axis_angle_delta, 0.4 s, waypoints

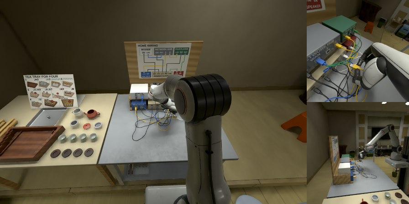R 677 13 130, 30 10 -95, 13 -99 -6, 2, tips 25 50 154, 26 82 156, 9 64 89, -14 61 79, -31 60 72. Base. Head -2 42. Camera 25 154 794, 74 -3 -67, -3 -100 0

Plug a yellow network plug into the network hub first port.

position: 3.8 0.1 -0.2; rotation: -0.39 0.01 -0.92 10.4; gripper: 0.0; thumb: 0.1 0.7 -0.2; index: 0.1 -0.7 -0.3; middle: 0.0 0.0 0.0; ring: -0.1 0.0 0.0; little: 0.1 0.0 0.0
base: 0.0 0.0 0.0
